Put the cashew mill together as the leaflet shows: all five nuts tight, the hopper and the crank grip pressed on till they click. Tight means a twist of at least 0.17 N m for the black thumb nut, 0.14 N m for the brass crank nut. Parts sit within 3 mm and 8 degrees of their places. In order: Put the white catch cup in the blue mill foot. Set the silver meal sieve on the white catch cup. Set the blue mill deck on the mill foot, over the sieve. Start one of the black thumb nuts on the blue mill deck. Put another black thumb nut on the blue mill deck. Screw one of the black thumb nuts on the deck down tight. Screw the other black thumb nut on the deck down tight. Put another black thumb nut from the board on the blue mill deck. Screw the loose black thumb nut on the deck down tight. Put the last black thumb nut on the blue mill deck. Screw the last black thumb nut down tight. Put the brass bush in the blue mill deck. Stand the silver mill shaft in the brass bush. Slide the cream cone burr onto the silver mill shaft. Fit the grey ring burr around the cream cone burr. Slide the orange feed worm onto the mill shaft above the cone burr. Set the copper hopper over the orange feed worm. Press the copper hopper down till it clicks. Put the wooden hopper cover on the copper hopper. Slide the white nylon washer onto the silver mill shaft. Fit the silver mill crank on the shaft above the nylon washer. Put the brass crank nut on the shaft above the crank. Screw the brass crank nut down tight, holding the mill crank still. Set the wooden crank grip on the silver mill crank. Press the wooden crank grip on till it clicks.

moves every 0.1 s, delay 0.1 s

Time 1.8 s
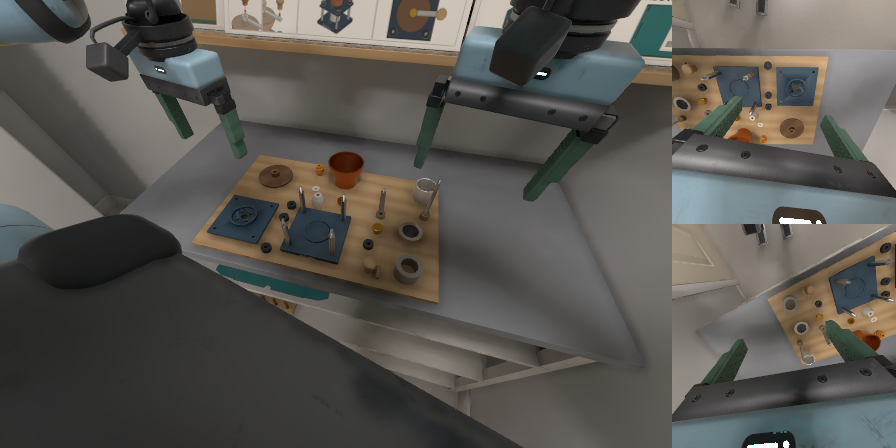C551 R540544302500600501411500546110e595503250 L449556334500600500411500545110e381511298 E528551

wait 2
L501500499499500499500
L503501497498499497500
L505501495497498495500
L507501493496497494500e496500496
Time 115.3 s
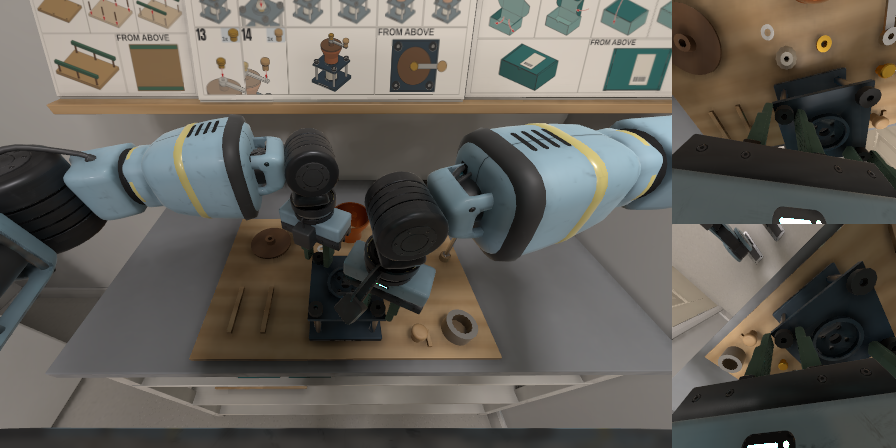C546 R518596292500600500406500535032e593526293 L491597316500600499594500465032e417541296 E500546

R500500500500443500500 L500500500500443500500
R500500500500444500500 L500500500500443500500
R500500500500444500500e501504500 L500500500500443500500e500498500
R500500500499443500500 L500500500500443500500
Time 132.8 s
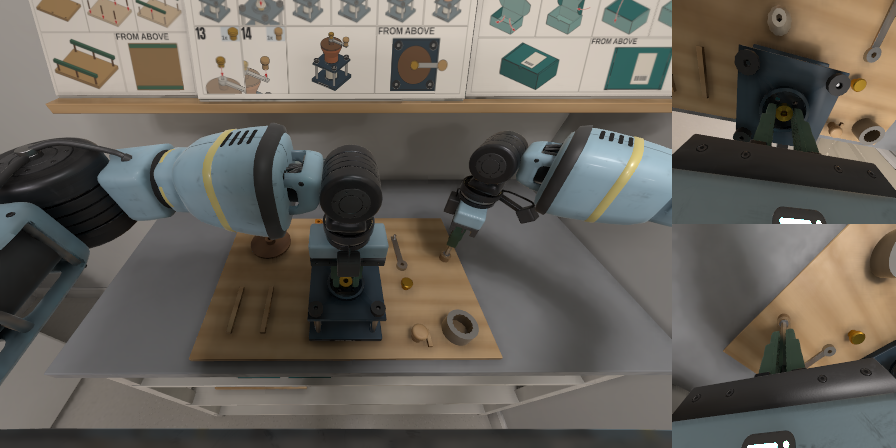C546 R567605337500600501451501413008e619540280 L504596303500600500600500501023e427540298 E500546

L500503500500500500506
hold
hold
L500498501500499500500
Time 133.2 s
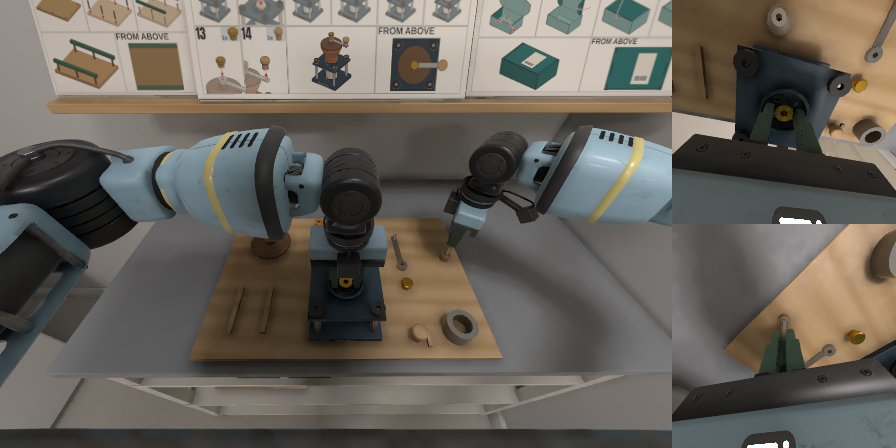C546 R567605337500600501451500413008e619540280 L504597304500600500600500501029e427541298 E500546

L499492501500497500500
R500499501 L498486502501493500500
R500489501500499500500 L493485504502483500500
R498476499500497500500 L487488507503473501523e490488498
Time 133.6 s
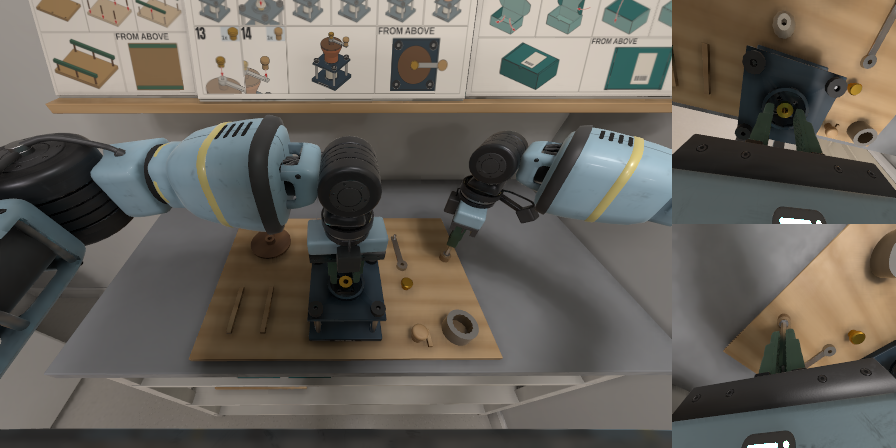C546 R567603337500600500452500412008e618540280 L503592304500600501599500515029e426538297 E500546

R489466495500489500500 L481490510503466501500e487487497
R479463490500480500500 L478493511504463502500
R468466485500476500500 L476495511504462503500
R459472480500475500500e486485509 L474497510503461503500
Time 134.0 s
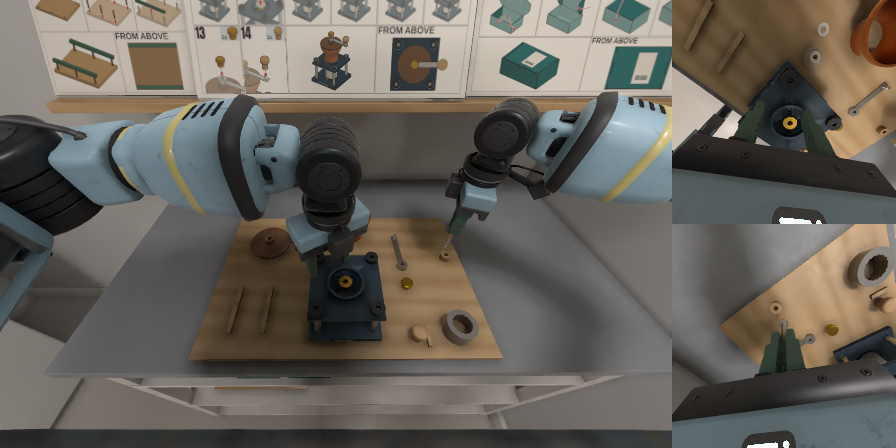C546 R559589333500600501475501403008e616534281 L494589309494600506577501564052e420534296 E500546

R454477477500476500500e481485512 L475497509503461503500
R451480475499478500500e477486514 L474498509502461504500
R449484474499479500500 L474499508501461504500
R448486474500480500500 L475499507501461505500
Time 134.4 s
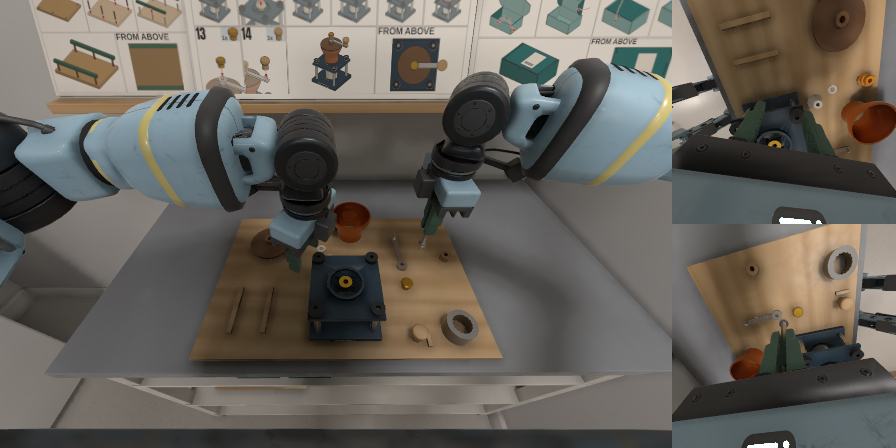C546 R538580322500600500509500400008e606528287 L482588313486599503528501596052e415532294 E500546

R447487473500481500500 L476498506501461505500e492496497
R447489473500482500500 L476499505500460505500e490495496
R449493475500482501500 L476498505499460504500e490496496
R454496477500483501500 L476498506498461504500e489499496
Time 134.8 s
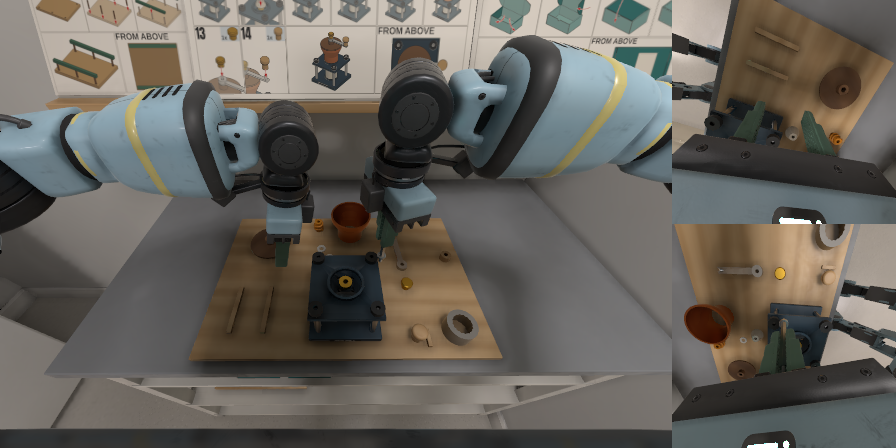C546 R515575310500600501537501407008e590524294 L472587315480598493469500595052e410530293 E500546

R466502484499487500500 L477498505497461504500e489500496
R479506491500490500500 L477497505497461504500e487500495
R491505496 L478496506497461504500e486499494
R498502498 L478496506496461503500
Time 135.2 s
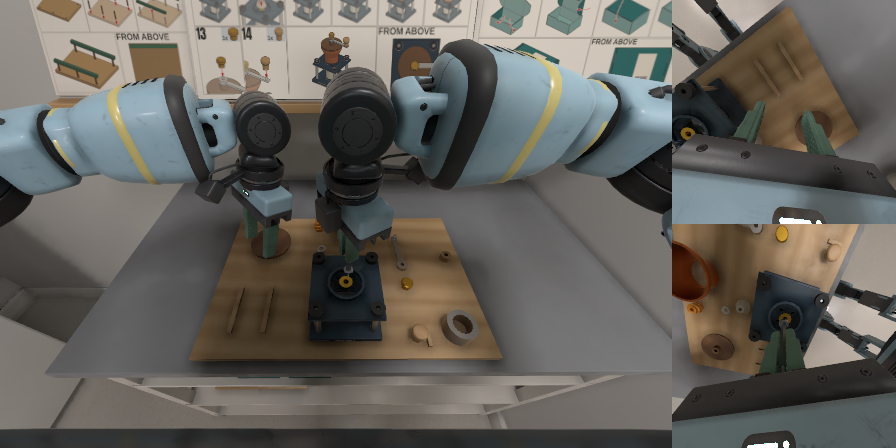C546 R505577305500600501551500414008e582524296 L463586317482596479426500567052e406530291 E500546

L478495507496461502500
L478494508496461502500
L479493509495462501500
L480493510495462500500e482500490
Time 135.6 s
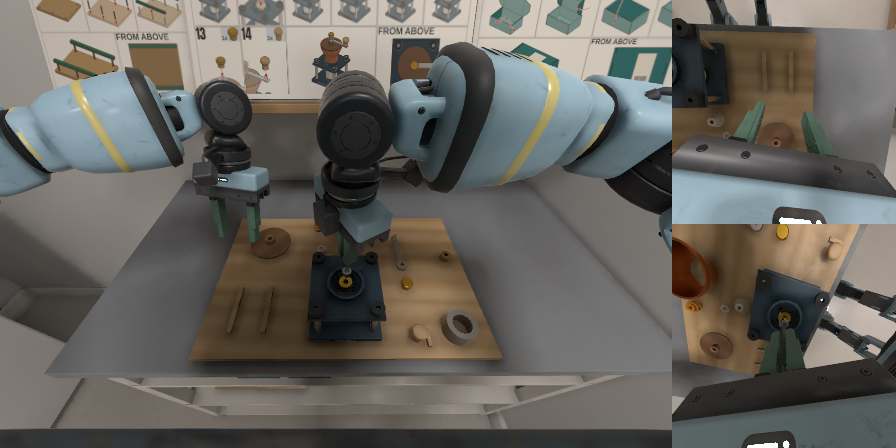C546 R505577305500600501551501414008e581525296 L452583321498594465400500507052e398531287 E500546

L480494511496462500500e482498489
L480494512496462499500e481499488
L483495512496464498500
L486499511496467498500
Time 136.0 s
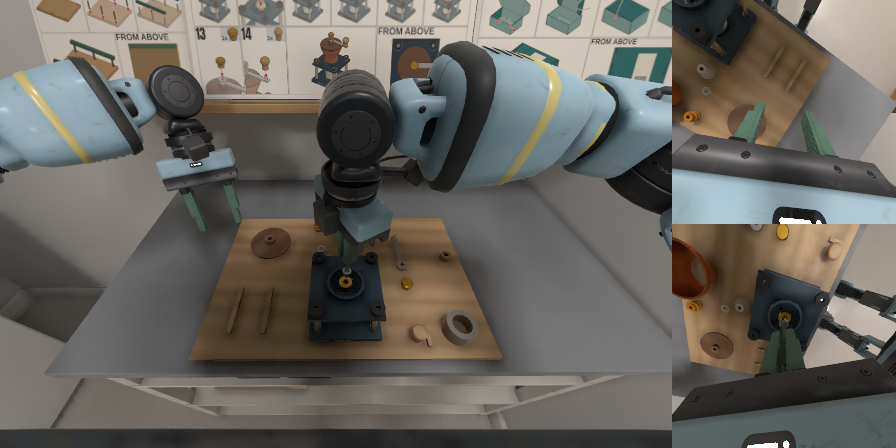C546 R505577305500600501551501414008e581524296 L445581325517591463410500457052e391531283 E500546

L492500508498474498500
L496504504498482499500
L499503502499491500500
L500501501500497500500
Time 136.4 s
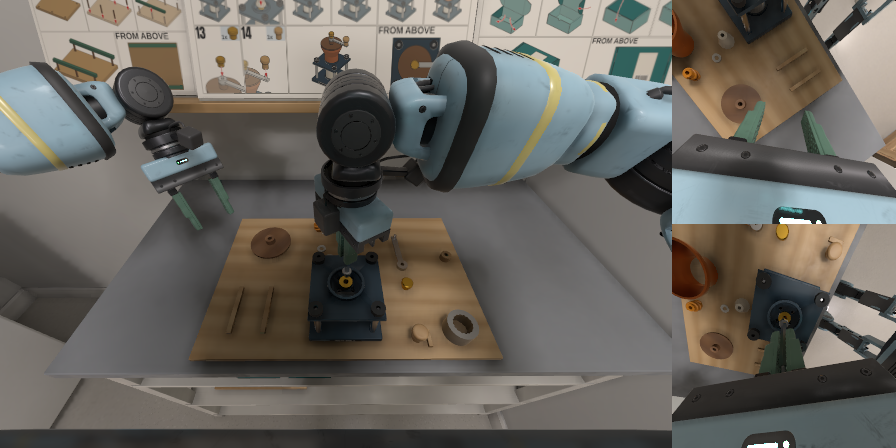C546 R505577305500600501551501414008e581525296 L442582328531590468430499429052e386533279 E500546

L500500500
hold
R500501500
R500505499
R499509499
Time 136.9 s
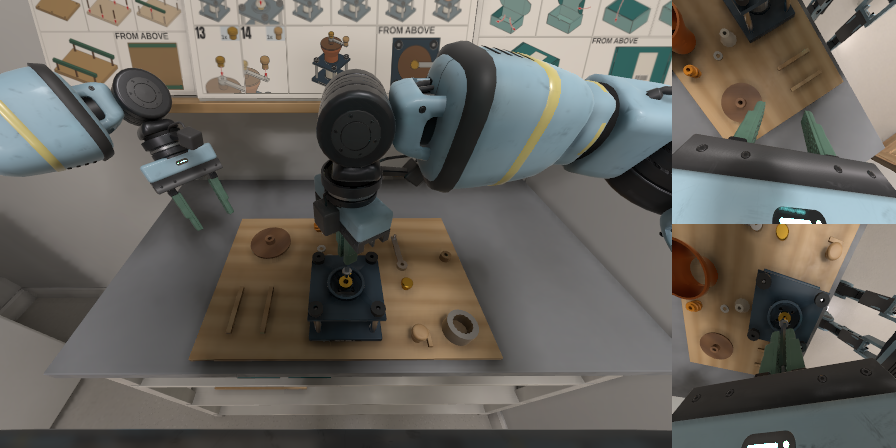C546 R505577305500600501551501414008e581525296 L441582328531590469430499428052e385533278 E500546

R499508499
R500505499
R500505500
R500506500
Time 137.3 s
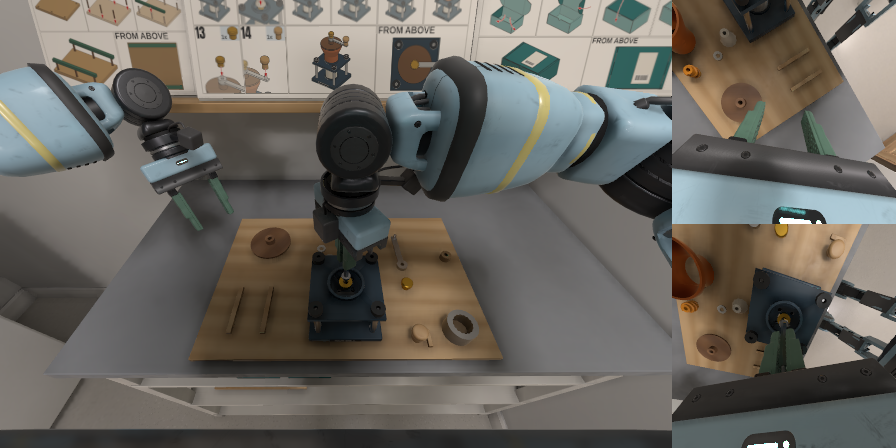C546 R505580304500600501551501414008e581527297 L441582328531590469430499428052e385533278 E500546

R500504500
hold
hold
R500505500
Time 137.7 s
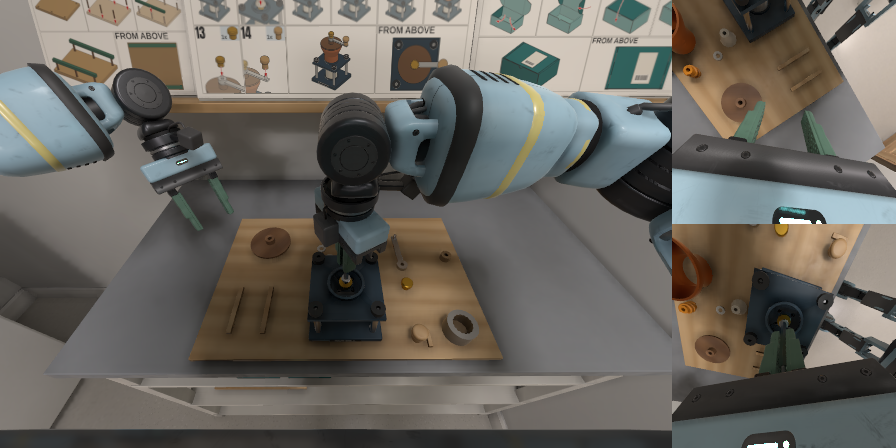C546 R505582304500600501551501414008e581527297 L441582328531590469430499428052e385533278 E500546

R500509500499499500515
hold
R500501500
hold
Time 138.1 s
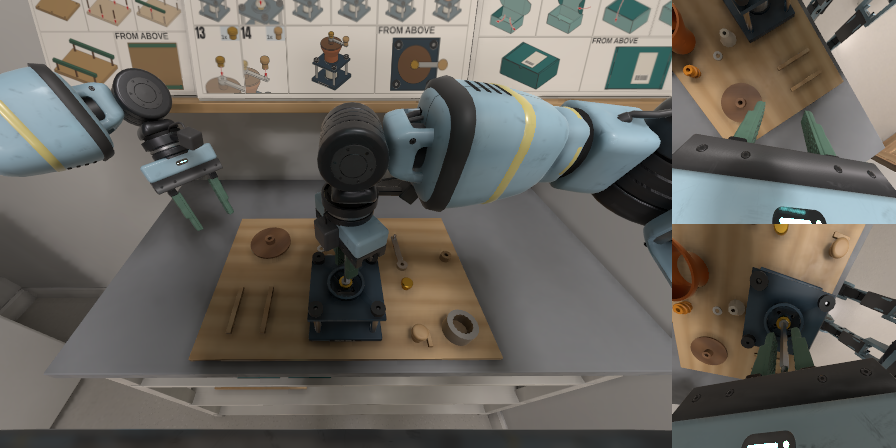C546 R505584304500600500551500414023e581529297 L441582328531590469430499428052e385533278 E500546

R502500501 L502501500
R509496505 L511505500
R518493509501500500500e515494495 L522510499
R527495508502500497500e519492493 L536518500e517503513
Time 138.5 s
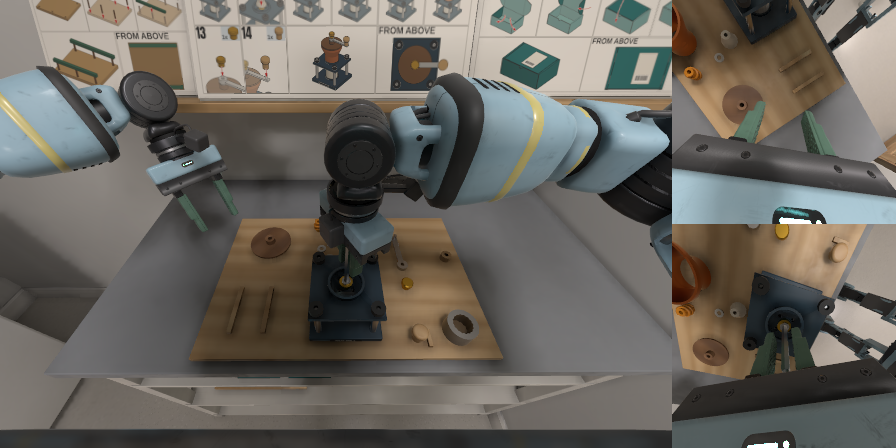C546 R507583306500600500551500414023e583529297 L445583328531590469430499428052e386533279 E500546

R534500504503500494540e521493492 L546523502
R542507497504500492540 L553525503
R549513490506500491540 L556526503
R552518484506500489528 L558524503
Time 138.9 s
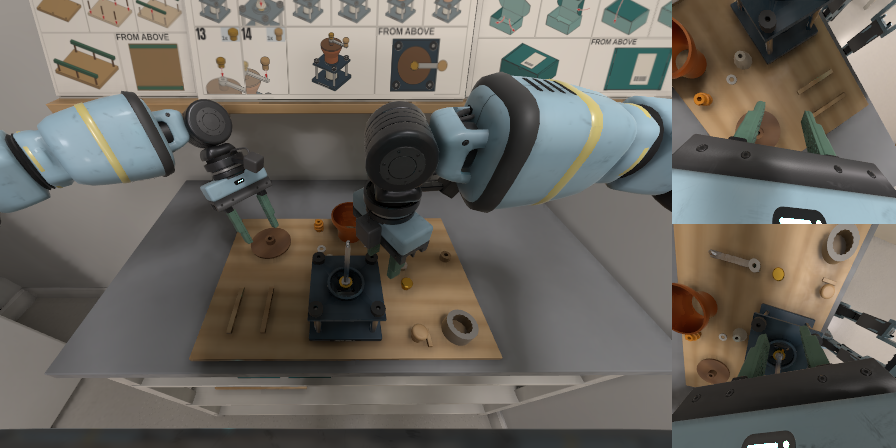C546 R526585306511599507551501414058e597527292 L468595329531590468430499429052e400538289 E500546

R552520480506500489500 L557523502e541510518
R551522479506500489500 L554523501e541510515
R549523480506500489500 L548522501e538512511
R544525482506500489500 L534520500e528511507
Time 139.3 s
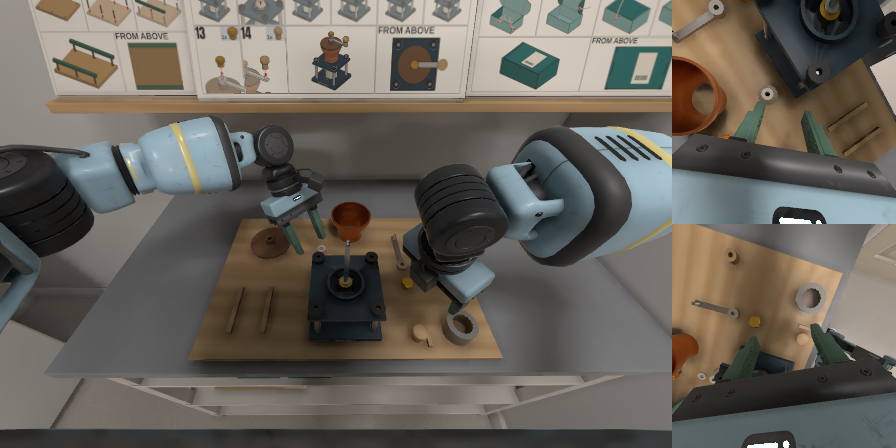C546 R549595297527595517551501414072e610530285 L491605330531590468430499428052e418543296 E500546

R536526485505500490500 L520516500
R524524490503500492500 L509510500
R512519496502500495500e500507501
R505510499
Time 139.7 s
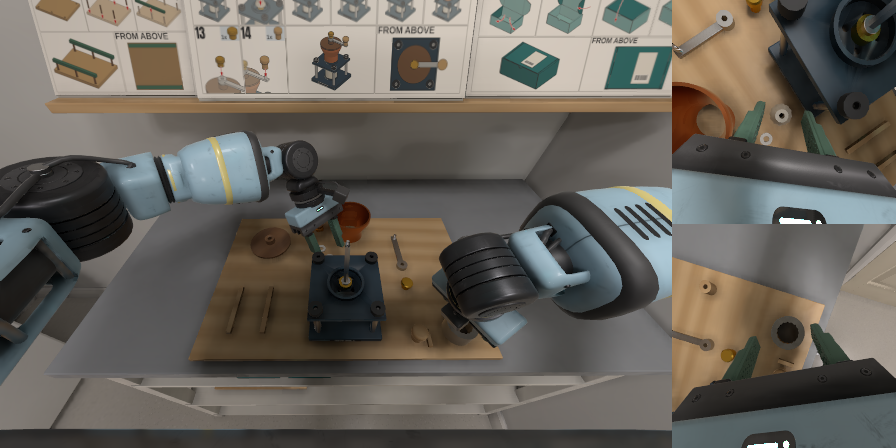C546 R560604293536591522551500414072e614534283 L497609330531590469430499428052e423545297 E500546

hold
hold
R500500500
R500502500 L499502501
R499511500 L499512501
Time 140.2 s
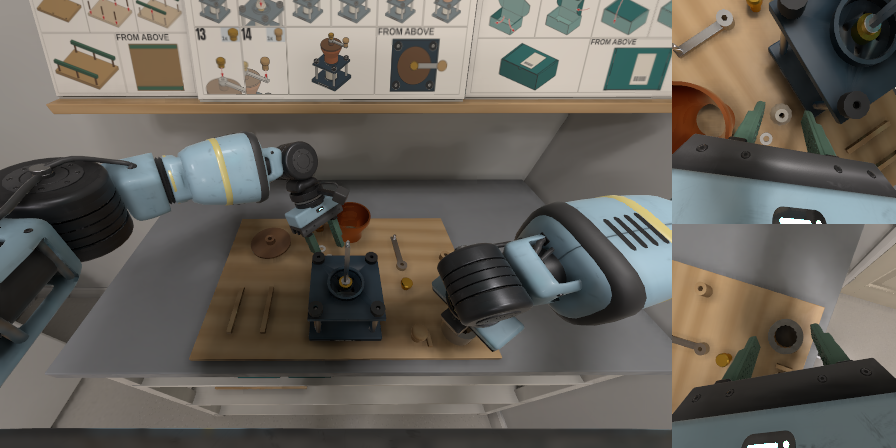C546 R560606293537590522551500414072e614535284 L497610330531590469430499428052e423546297 E500546

R499520500501500500500 L499523501
R499522500 L500526500
R500518500500500500460 L500521500500500500481
R500510500500500500460 L500511500
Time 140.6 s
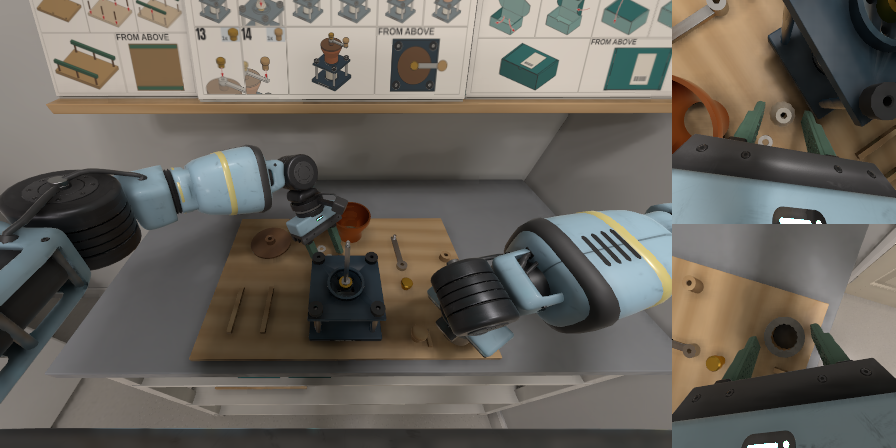C546 R560614293537590523551500414072e612540285 L497619330531590469430499428051e424551297 E500546

R500504500500500500460
hold
R500500500500500500460
R500500500500500500460
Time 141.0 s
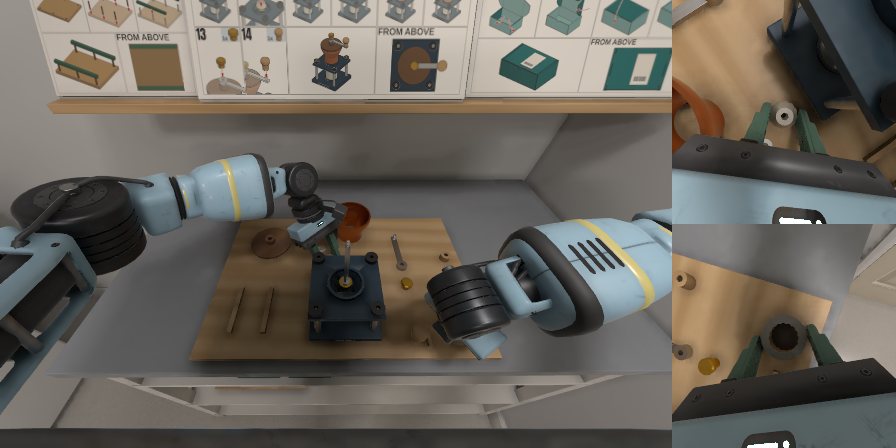C546 R560616293538590523551500414055e612541285 L497620330531590469430499428036e424552297 E500546

R500500500500500500490
R500500500500500500490
R500500500500500500490
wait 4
L501487500
L501471500500501500500
L502454500500503500500e498474501
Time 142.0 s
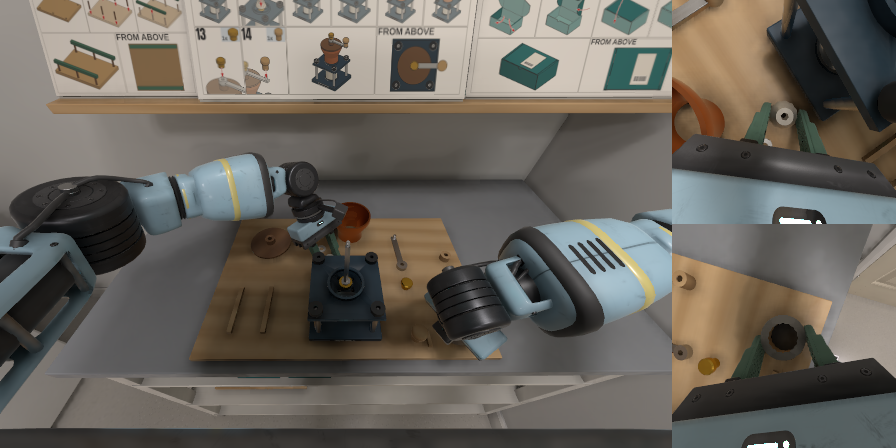C546 R560616293538590523551500414055e612541285 L497618330531590469430499428036e424551297 E500546

L504444497500504500500e500468501
L505437492500505500500e499466499
L504436486500507500500e499467498
L504442475499508500500e496470496
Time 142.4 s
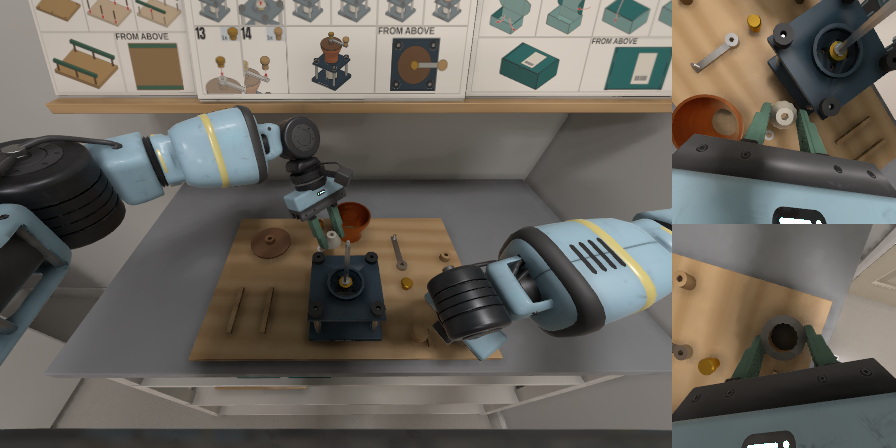C546 R560615293537590523551500414055e612541285 L498591328529590468426500433036e423534296 E500546

L504448465499508500500e492471494
L504453463500508500500
L504460467500507500500
L504474476499505500500
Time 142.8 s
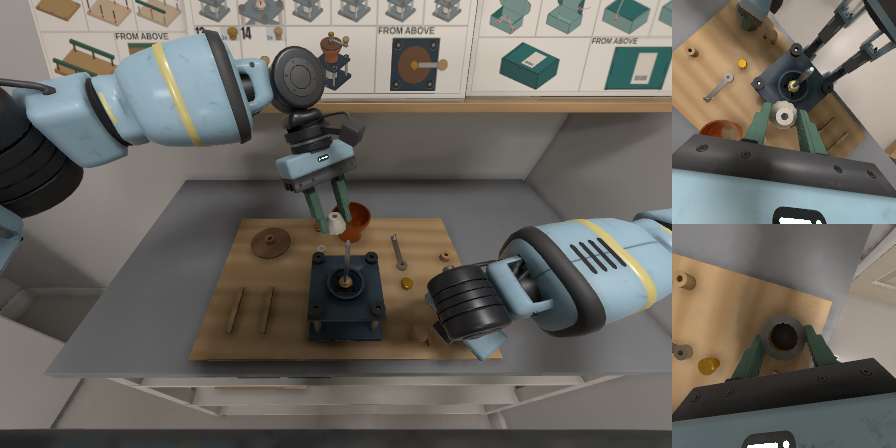C546 R560615293538590523551500414055e612541285 L500571315525590465419500441036e420525294 E500546

L502487486499503500500
L501496494
hold
hold
